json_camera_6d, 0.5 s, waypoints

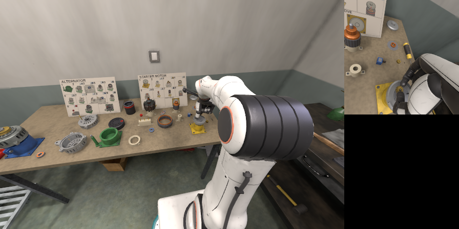R 188 19 813, -11 85 52, 52 -39 76, 6, tips 24 46 155, 25 83 157, 9 64 89, -15 61 80, -31 60 73. Base. Camera 655, 0 -75 -66
{"arm": {"position": [0.188, 0.019, 0.813], "rotation": [-0.845, -0.353, 0.401, 0.523, -0.393, 0.757], "gripper": 0.006, "thumb": [0.024, 0.046, 0.155], "index": [0.025, 0.083, 0.157], "middle": [0.009, 0.064, 0.089], "ring": [-0.015, 0.061, 0.080], "little": [-0.031, 0.060, 0.073]}, "base": [0.000, 0.000, 0.000]}

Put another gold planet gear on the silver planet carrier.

{"arm": {"position": [0.195, -0.012, 0.808], "rotation": [-0.907, -0.281, 0.313, 0.411, -0.439, 0.799], "gripper": 0.013, "thumb": [0.024, 0.041, 0.155], "index": [0.024, 0.091, 0.157], "middle": [0.009, 0.061, 0.100], "ring": [-0.014, 0.058, 0.087], "little": [-0.030, 0.057, 0.078]}, "base": [0.000, 0.000, 0.000]}
